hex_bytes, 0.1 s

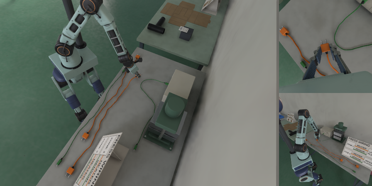R 45 1010 823, 34 91 25, 59 0 -81, 33. Base. Camera 1071, 5 84 54, 100 -6 0

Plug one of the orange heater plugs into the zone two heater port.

84C8B381877B7FD92FFFF800800800
